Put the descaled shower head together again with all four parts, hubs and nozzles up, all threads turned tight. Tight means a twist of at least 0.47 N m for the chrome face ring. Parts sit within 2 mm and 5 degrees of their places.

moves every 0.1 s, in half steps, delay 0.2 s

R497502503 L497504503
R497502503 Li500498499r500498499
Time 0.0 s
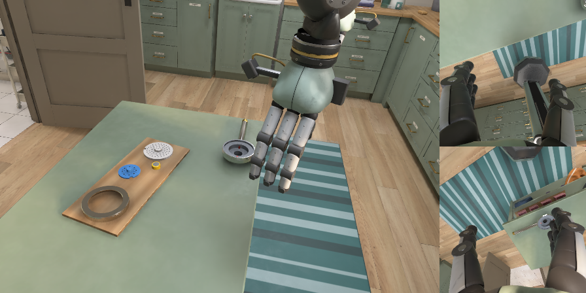C535 R573571456499600501446500416126t500425645i523574647m500574647r477574647e642487468 L528573350499600501556500583126t500576645i523426647m500426647r477426647e558483288

Li500490495r500490495
Li500486493r500486493
Li500480489r500480489
Li500485491r500485491
Li500487491r500487491
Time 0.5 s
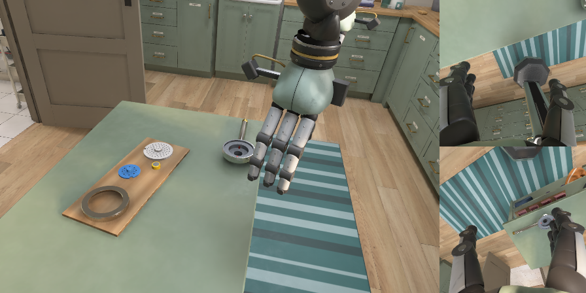C535 R573571456499600501446500416126t500425645i523574647m500574647r477574647e643487468 L528573350499600501556500583126t500576645i523416642m500426647r477416642e558483288

Li500490492r500490492
hold
hold
Lr500499499 B503499501
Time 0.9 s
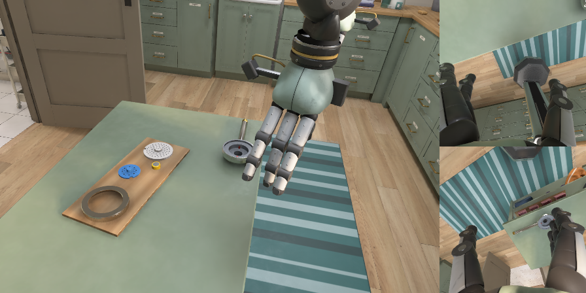C535 R573571456499600501446500416126t500425645i523574647m500574647r477574647e643487468 L528573350499600501555500583126t500576645i523400631m500426647r477400631e558483288

B510498505
B521496510
B531495514
B539493518
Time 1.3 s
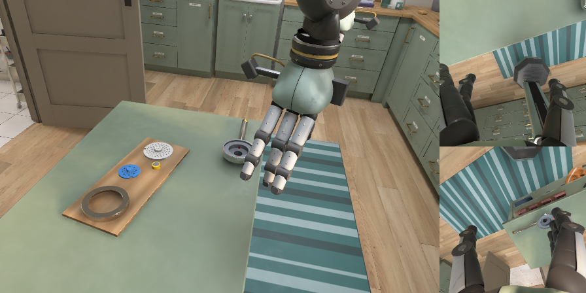C535 R571570457498600502447500415126t500425645i523574647m500574647r477574647e637487471 L526572350499600501555500584126t500576645i523397629m500426647r477398629e555483290

B546492521
B553492521
B558492522
B557492526
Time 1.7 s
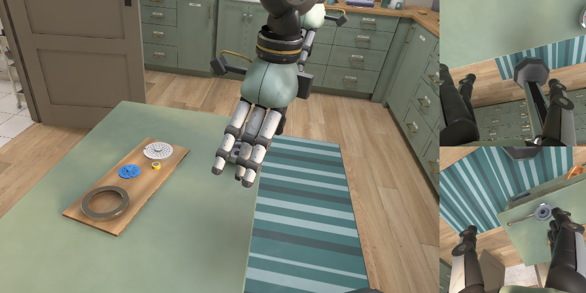C535 R551572466499600500452500412126t500425645i523574647m500574647r477574647e616486482 L513573357499600500549501587126t500576645i523397629m500426647r477398629e546483294

B553492527
B550492526
L510498506 B545494524
B538493519
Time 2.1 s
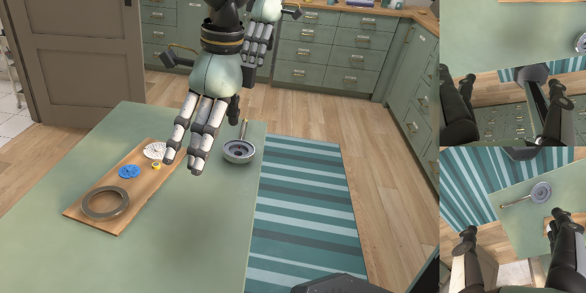C535 R522571470499600501458501409126t500425645i523574647m500574647r477574647e590485494 L492574358500600501543499590126t500576645i523397629m500426647r477398629e534484298

B529493513
B520495509
B510498505
hold
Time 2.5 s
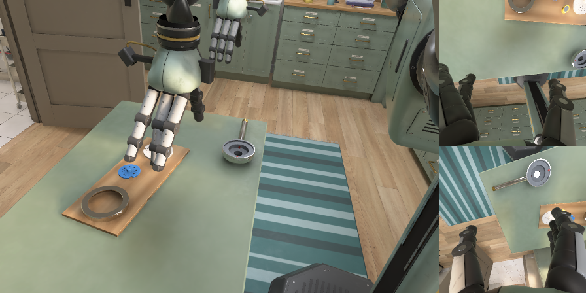C535 R507571475499600500463500407126t500425645i523574647m500574647r477574647e576485502 L482572362499600500538500592126t500576645i523397629m500426647r477398629e527483301

hold
hold
hold
hold
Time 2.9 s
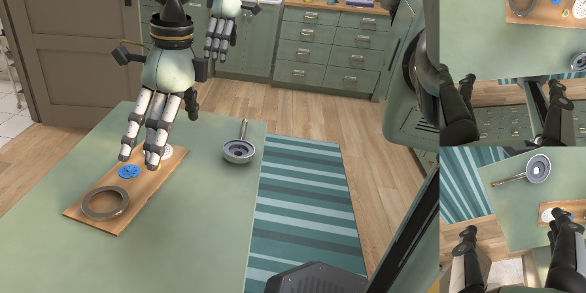C535 R505570474499600501464500407126t500425645i523574647m500574647r477574647e574485502 L481573361499600501538500593126t500576645i523397629m500426647r477398629e527483301

hold
hold
hold
hold
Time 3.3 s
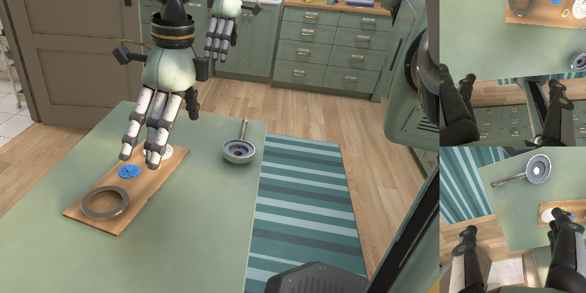C535 R504571474499600501464500407126t500425645i523574647m500574647r477574647e574485502 L481573361499600500538500593126t500576645i523397629m500426647r477398629e526483302

hold
hold
L500500497500498500500
L498498490502494501500
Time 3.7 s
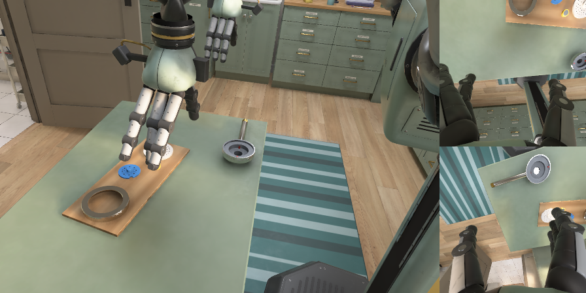C535 R504571474499600501464500407126t500425645i523574647m500574647r477574647e574485502 L481573361499600501538500593126t500576645i523397629m500426647r477398629e526483302

L495496485504490501500
L491496477506486502500e512502484
L489496470507482501500e517502480
L487494466509478502500e519506474
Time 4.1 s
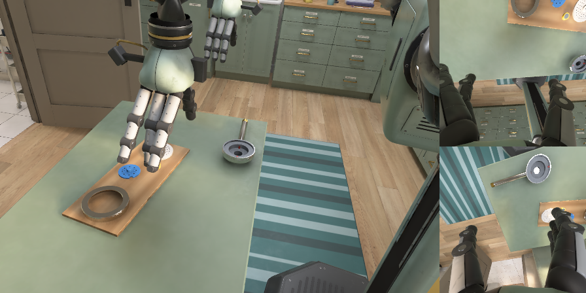C535 R504571474499600501464500407126t500425645i523574647m500574647r477574647e574485502 L480572359499600503532498595126t500576645i523397629m500426647r477398629e528484298

L487494460509474502500e522510469
L487496454510470501500e523514464
L485498450514468499500e524520460
L485502447517466499500e526524457
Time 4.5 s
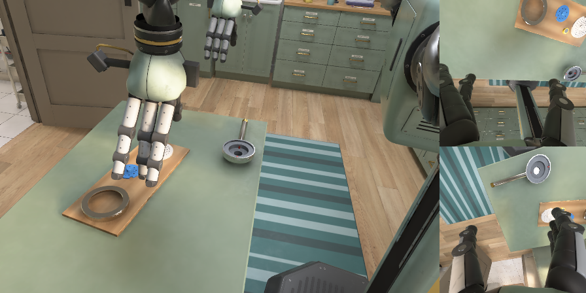C535 R504571474499600501464500407126t500425645i523574647m500574647r477574647e574485502 L476570350497600509515492599126t500576645i523397629m500426647r477398629e533487290

L487506447517464499500e528530455
L489512448518462497500e525538456
L492520451521460494500e525544456
L495526454523460491500e524550457
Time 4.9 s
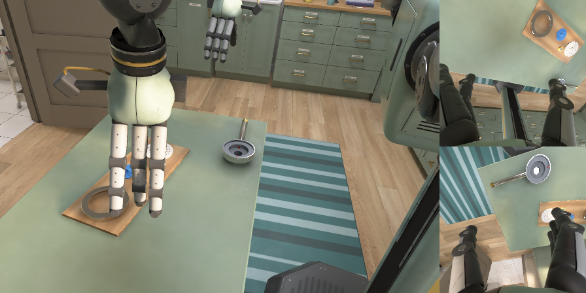C535 R504571474499600501464500407126t500425645i523574647m500574647r477574647e574485502 L472571339494598520488479597126t500576645i523397629m500426647r477398629e539495279

L495534459525462490500e521556460
L496542470526462488500e514564465
L497550482527464484500e508572470
L498556496528466482500e502578476
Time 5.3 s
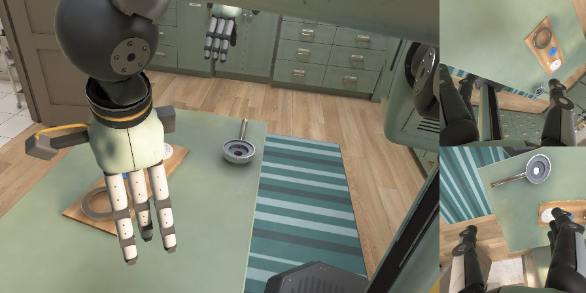C535 R504571474499600501464500407126t500425645i523574647m500574647r477574647e574485502 L470577329493593536459464584126t500576645i523397629m500426647r477398629e544510269

L498562511528470479500e497578482
L499564528528472477500e487584491
L501568545528476474500e476590500
L501566564526482472500e469590508
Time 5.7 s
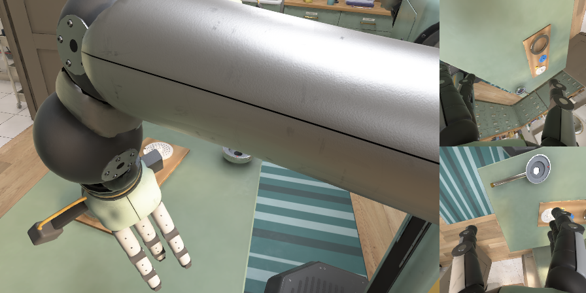C535 R504571474499600501464500407126t500425645i523574647m500574647r477574647e574485502 L469590330495584554434456561126t500576645i523397629m500426647r477398629e544528265

L502566581525486471500
L501556601522490471500e452586535
L506554613519494472500e445576542
L508542620515498473500e437562552
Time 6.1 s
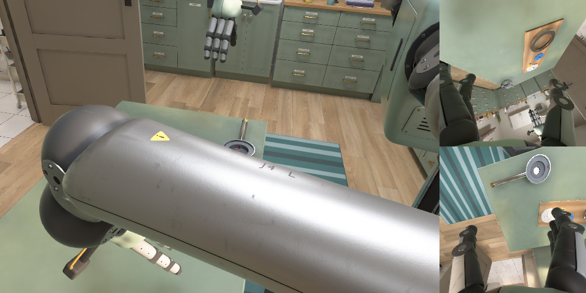C535 R504571474499600501464500407126t500425645i523574647m500574647r477574647e574485502 L468603345503572570418462543126t500576645i523397629m500426647r477398629e535547269

L511534625511502472500e433552563
L514524628504506474500e426536574
L520520630500510476500e425520581
L524514629496512480500e426510587
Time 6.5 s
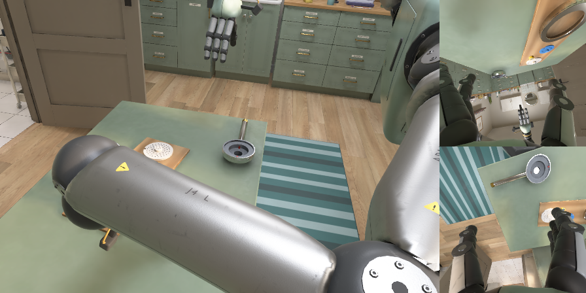C535 R504571474499600501464500407126t500425645i523574647m500574647r477574647e574485502 L470612371518562577411477539126t500576645i523397629m500426647r477398629e521559282

L526508623490512484500e432496589
L527504613485512487500e433482593
L526502602482512490500e441472594
L526500593478512495500e444458597
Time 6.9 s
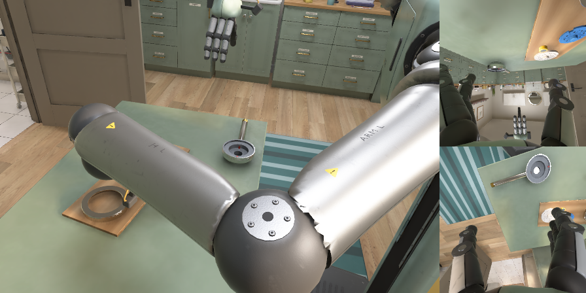C535 R504571474499600501464500407126t500425645i523574647m500574647r477574647e574485502 L475615399534561571412493548126t500576645i523397629m500426647r477398629e506559301

L520498578474510499500e455448593
L515496566472508502500e463440592
L510498553471506506500e471438589
L503498542471504509500e474430586
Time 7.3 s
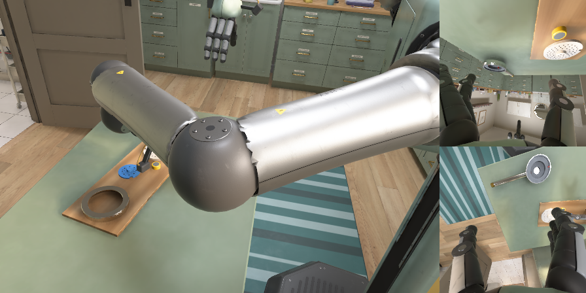C535 R504571474499600501464500407126t500425645i523574647m500574647r477574647e574485502 L480615418542571557417505555126t500576645i523397629m500426647r477398629e496549321

L495496530470502514500e486428580
L486494520469500515500e489428577
L481494510470498516500e498430572
L473490503470496519500e504432566
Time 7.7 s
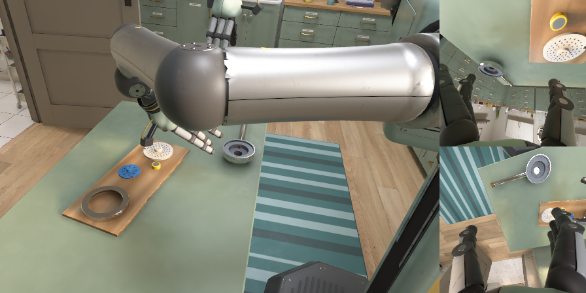C535 R504571474499600501464500407126t500425645i523574647m500574647r477574647e574485502 L479614426538584539418511556126t500576645i523397629m500426647r477398629e493535338

L469486497473494522500e510430562
L465484491475494520500e514434557
L464480487477494520500e515444553
L465478486480492520500e516452546
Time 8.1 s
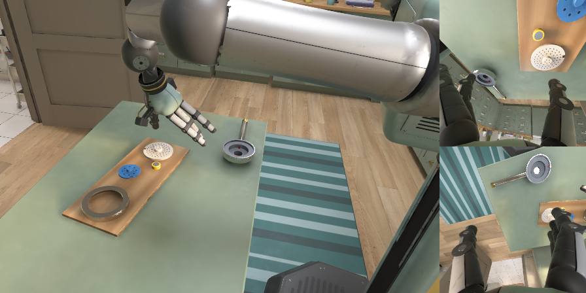C535 R504571474499600501464500407126t500425645i523574647m500574647r477574647e574485502 L473612426524595521414511551126t500576645i523397629m500426647r477398629e494521350

L466476487483492520500e517454541
L469476487484494518500e518458537
L472478487487494515500e515468534
L478482489490496512500e513476527
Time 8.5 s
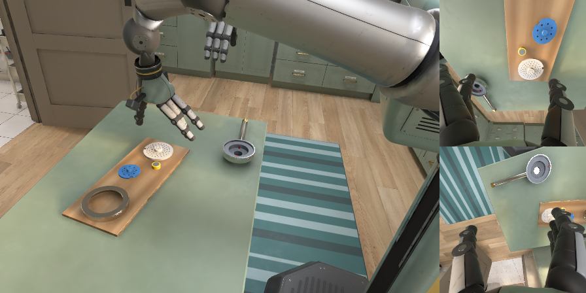C535 R504571474499600501464500407126t500425645i523574647m500574647r477574647e574485502 L464607423510599508411506545126t500576645i523397629m500426647r477398629e498511358

L484484491492496509500e511480520
L488488492495496509500e510484516
L494494495
L500498497499500502500
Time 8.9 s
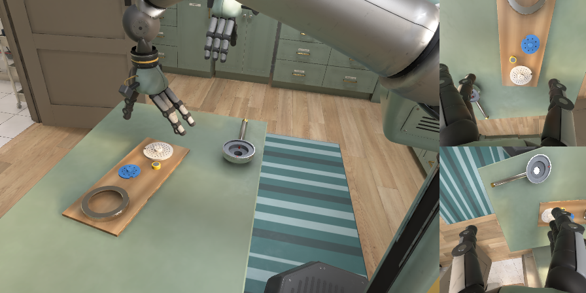C535 R504571474499600501464500407126t500425645i523574647m500574647r477574647e574485502 L459603421502600501409501541126t500576645i523397629m500426647r477398629e500507361

L501500498
hold
hold
hold
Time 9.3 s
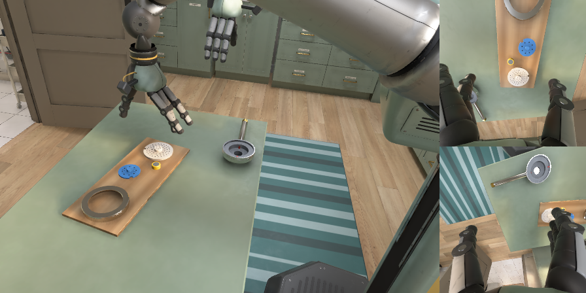C535 R505571474499600501464500407126t500425645i523574647m500574647r477574647e574485502 L458603421500600500409500541126t500576645i523397629m500426647r477398629e500507362

hold
hold
L505502497
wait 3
R508506507500488500500 L501502498t500497500m500503500
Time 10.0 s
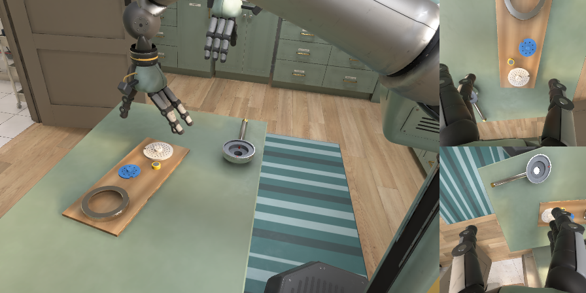C535 R504571474499600501464500407126t500425645i523574647m500574647r477574647e574485502 L459603420500600500409500541126t500576645i523397629m500426647r477398629e500507361

R513514516500472500500 L501504498t500493500m500507500
R522522532500450500500 L503506500t500491500m500510500
R529530546500428500500 L503508500t500489500m500510500
R535536554500414500500 L503510500t500490500m500510500
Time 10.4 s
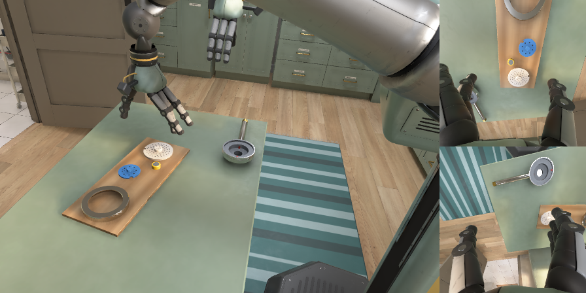C535 R506573477499600501478500402126t500425645i523574647m500574647r477574647e577486505 L458603420500600500409500541122t500571645i523397629m500431647r477398629e500507361

R538538557501410498500e528512535 L504512498t500492500m500511500
R537540558501408498500e527518536 L503516497t500494500m500511500
R537540558498406499500e527526539 L501518498t500494500m500511500
R537540558498406499500e528526538 L501522498t500494499m500511500
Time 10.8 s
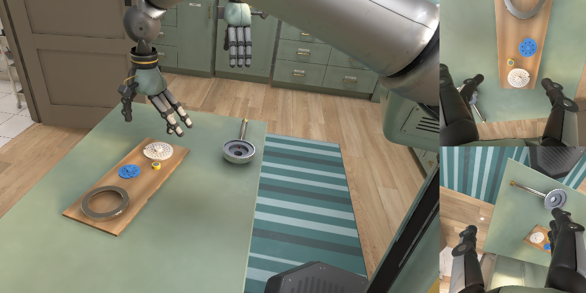C535 R513580489499600500541501409126t500425645i523574647m500574647r477574647e584489513 L459605420500600500409500541099t500560646i523397629m500444647r477398629e500509361

R536540557500408500500e528530538 L501522498t500493499m500511500
R534546550500416500500e522530532 L501524498t500492499m500511500
R529552540500430500500e516538530 L501528498t500492500m500510500
R517546523502458501500e504532520 L501530496t500491500m500505500
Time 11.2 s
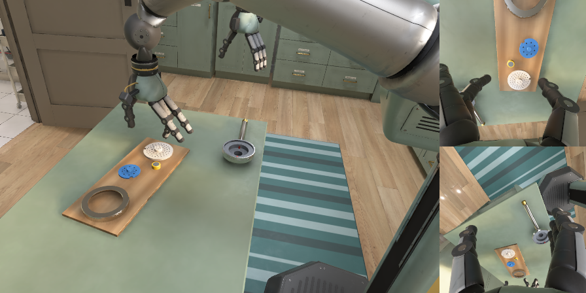C535 R521589502500600499590500456126t500425645i523574647m500574647r477574647e591496522 L459610421500600500409500541079t500554645i523397629m500457647r477398629e499511362

R508536509503480500500e497520510 L501532496t500491500m500504500
R503518500e492506501 L500530497t500491500
L500528497t500491500e496520505
L503524497t500498500i500501501m500507499e494524500
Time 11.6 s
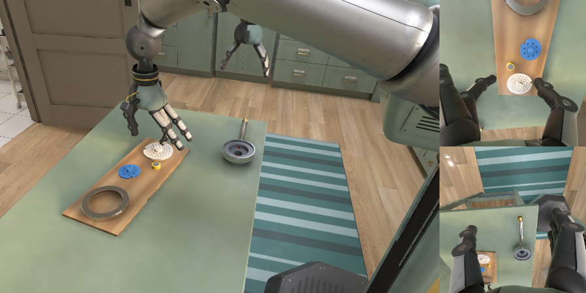C535 R524598507500600500598500482126t500425645i523574647m500574647r477574647e591501525 L459616421500600500409500541063t500545645i523397629m500464647r477398629e498515363

L503524497t500491499i500504504m500519496r500505504e494526500
L501520498t500498500i500501500m500499500r500499500
L501518498t500497500i500499499
L503516500
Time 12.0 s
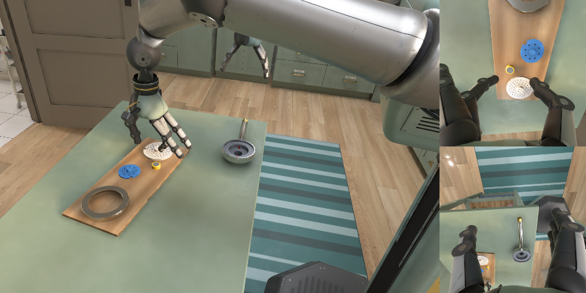C535 R524598507500600500598500482126t500425645i523574647m500574647r477574647e592501525 L458621420500600500409500541045t500538645i523399630m500475645r477400631e496520362

L504514498
L503510497
L500508497
L500506497
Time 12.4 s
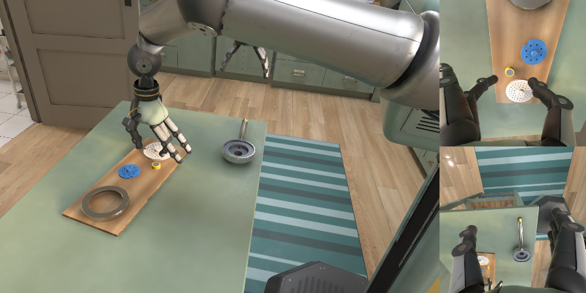C535 R524598507500600500598500482126t500425645i523574647m500574647r477574647e591501525 L459624421500600500409500541053t500536645i523399631m500465647r477398629e496522363

L503504497
hold
L501502498
hold
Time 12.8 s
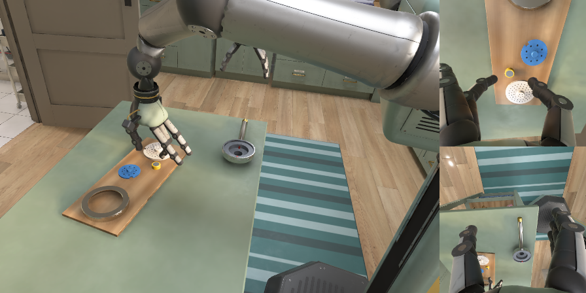C535 R524598507500600500598500482126t500425645i523574647m500574647r477574647e591501525 L459625420500600500409500541054t500536645i523399631m500465647r477398629e496522363

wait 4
R503502497
hold
R501500496
R501500496
hold
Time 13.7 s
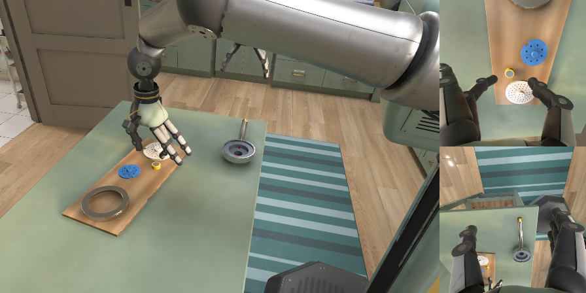C535 R524598507500600500598500482126t500425645i523574647m500574647r477574647e591501525 L458625421500600500409500541054t500536645i523399631m500465647r477398629e496522363

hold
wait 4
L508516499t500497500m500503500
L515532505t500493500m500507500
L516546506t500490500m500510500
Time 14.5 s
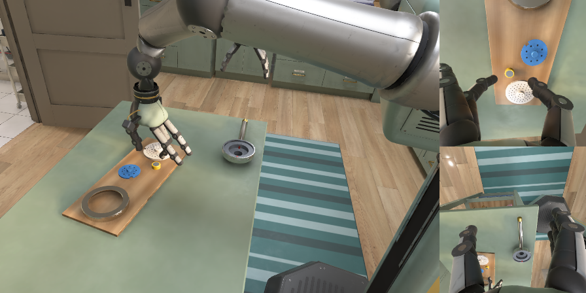C535 R524598506500600500598500482126t500425645i523574647m500574647r477574647e591501525 L459627421500600500409500541053t500536645i523399631m500465647r477398629e496523363

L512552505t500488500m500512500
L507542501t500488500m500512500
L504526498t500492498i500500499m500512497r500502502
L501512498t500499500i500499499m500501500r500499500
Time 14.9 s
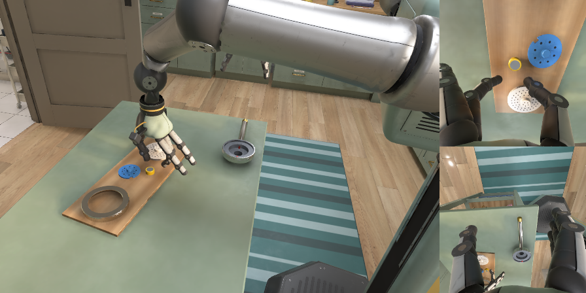C535 R524598506500600500598500482126t500425645i523574647m500574647r477574647e591501525 L461636422500600500409500541030t500525645i523399631m500477647r477397629e496529365

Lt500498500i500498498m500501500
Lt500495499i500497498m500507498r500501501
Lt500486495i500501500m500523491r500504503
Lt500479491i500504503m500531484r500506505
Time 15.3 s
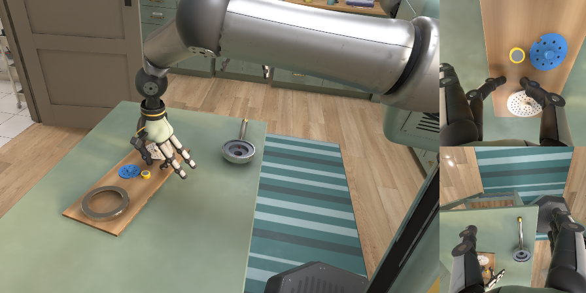C535 R524598506500600500598500482126t500425645i523574647m500574647r477574647e591501525 L461637422500600500409500541021t500521644i523400632m500482646r477398630e496530365

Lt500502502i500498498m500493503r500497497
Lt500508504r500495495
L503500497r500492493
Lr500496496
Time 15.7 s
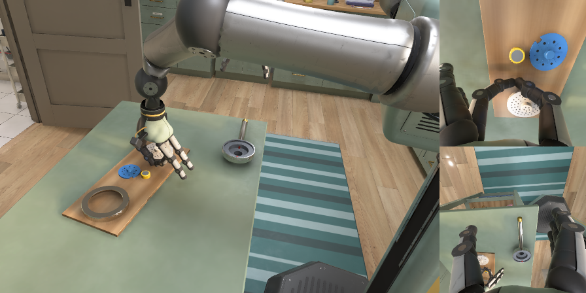C535 R524598506500600500598500482126t500425645i523574647m500574647r477574647e591501525 L461638422500600500409500541007t500515643i523400631m500490644r477402633e496530365

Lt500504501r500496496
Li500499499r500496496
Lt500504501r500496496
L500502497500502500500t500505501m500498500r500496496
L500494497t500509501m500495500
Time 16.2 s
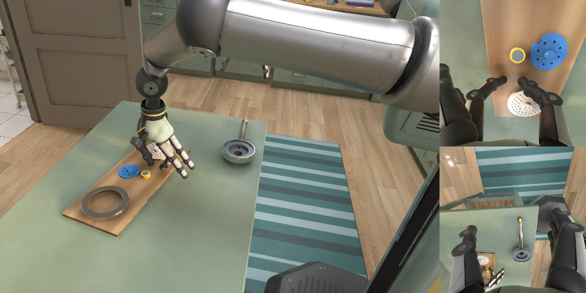C535 R524598506500600500598500482126t500425645i523574647m500574647r477574647e591501525 L461637422500600500409500541018t500519645i523398629m500482647r477401632e496530365

L501486496500504500500t500513500m500492500
L499474492500514500500t500512500m500490500
L498466487500528500500t500510499m500488500r500496496
L493468481500546500500t500508500m500490500e500474487
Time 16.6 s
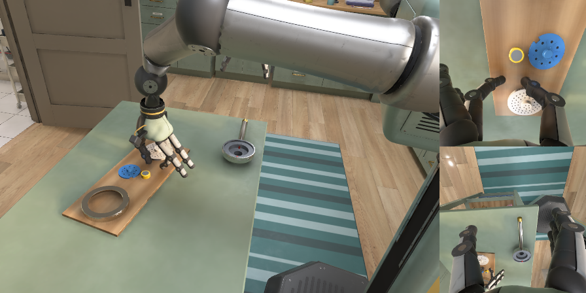C535 R524598506500600500598500482126t500425645i523574647m500574647r477574647e591501525 L461635422500600500410500544033t500527645i523397629m500477647r477402633e496527364

L490480475500560500500m500493500e499484483
L489490472501566498500t500503500e497494485
L488494471500566497500r500496496e499492486
L488496474500564500500e497498485
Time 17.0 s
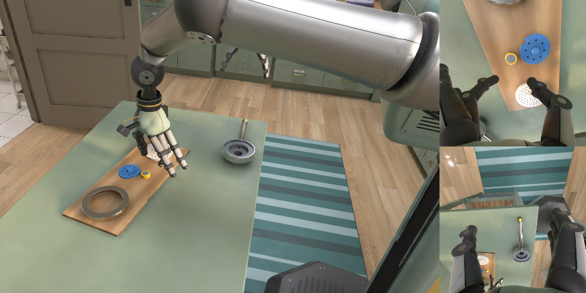C535 R524598506500600500598500482126t500425645i523574647m500574647r477574647e591501525 L459629418500600500432500574052t500536645i523397629m500466647r477402633e495524360

L491496477500558500500e499494489
L496498480500544500500e501490493
L496498489500526500500r500494494e500498497
L500500494500512500500e498506499
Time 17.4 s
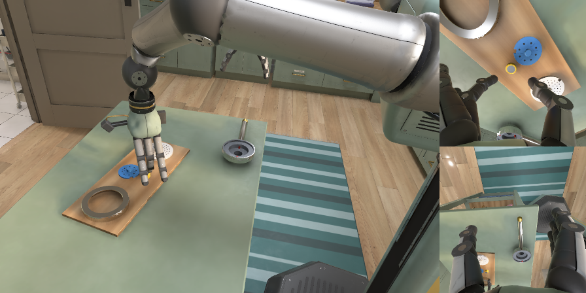C535 R524598506500600500598500482126t500425645i523574647m500574647r477574647e591501525 L456628413500600500472500596053t500537645i523397629m500465647r477402633e495522356

Lr500496496
Lr500496496
hold
Lr500496496
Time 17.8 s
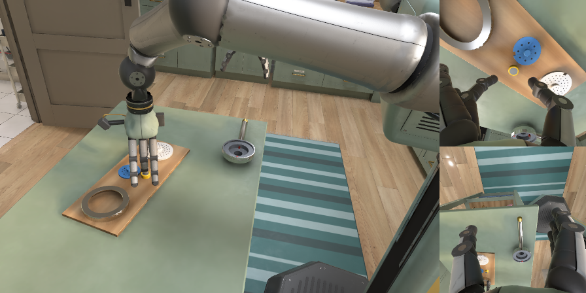C535 R524598506500600500598500482126t500425645i523574647m500574647r477574647e591501525 L456628412500600500480500598054t500537645i523397629m500465647r477402633e495523355

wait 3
Lr500496496
L501502498t500499500m500501500
L500512497t500495500m500505500
L498524499t500492500m500508500
L498536499t500489500m500511500
L500542500t500488500m500512500r500495496
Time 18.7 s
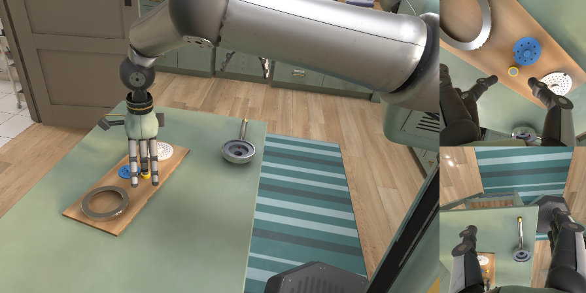C535 R524598506500600500598500482126t500425645i523574647m500574647r477574647e591501525 L456629412500600500480500598050t500535645i523397629m500468647r477402633e494525356

L501534498t500497499m500504499
L501520498t500488496i500504503m500517494r500498498
L501510498t500498500i500500501m500502500r500497497
Lt500496500m500502501
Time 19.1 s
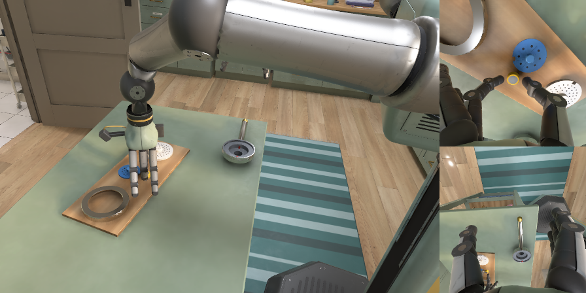C535 R524598506500600500598500482126t500425645i523574647m500574647r477574647e591501525 L455637412500600500480500598029t500525645i523397629m500478646r477400631e494529358

Lt500497500i500499500m500504500r500497497
Lt500485495i500505504m500523490r500500499
Lt500477490i500506505m500534481r500503503
Lt500480492i500506505m500527486r500505504
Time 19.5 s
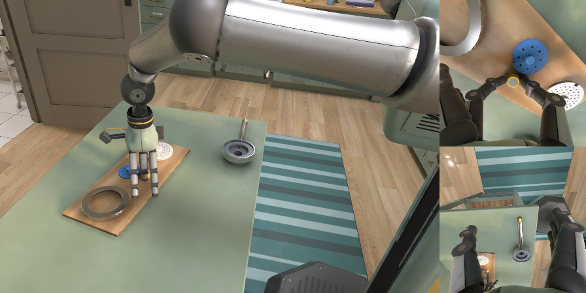C535 R524598506500600500598500482126t500425645i523574647m500574647r477574647e591501525 L455637412500600500480500598021t500521644i523398630m500483646r477401633e494530358

Lt500483494i500506505m500523490r500505504
Lt500485495i500506505m500519492r500505504
Lt500487495i500507505m500517493r500504503
Lt500489496i500506504m500516494r500503502
